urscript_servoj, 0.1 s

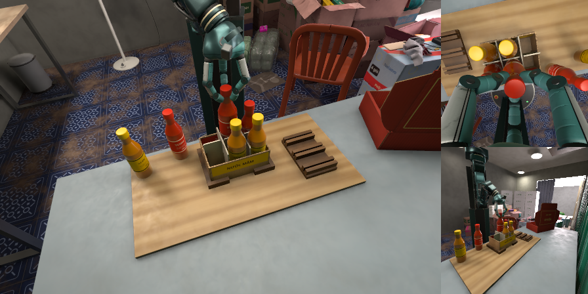R joints -2 3 128 38 -97 123, 438 83 1051, 26 2 -97, -32 -94 -11, 19, tips 0 -17 151, 15 9 151, -16 9 151. Torso joints 826. Base. Camera 913 137 1398, -65 -12 -75, -8 99 -8
servoj([-0.0400, 0.0582, 2.2260, 0.6548, -1.6875, 2.1489])
rq_move(222)
set_thumb([0.000, -0.017, 0.151])
set_index([0.015, 0.009, 0.151])
set_middle([-0.016, 0.009, 0.151])
set_torso([0.826])
set_base([0.000, 0.000, 0.0000])

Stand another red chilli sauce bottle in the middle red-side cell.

servoj([-0.0397, 0.0074, 2.1578, 0.6504, -1.5904, 2.0749])
rq_move(248)
set_thumb([0.000, 0.003, 0.139])
set_index([-0.012, -0.006, 0.132])
set_middle([0.012, -0.007, 0.132])
set_base([0.000, 0.000, 0.0003])
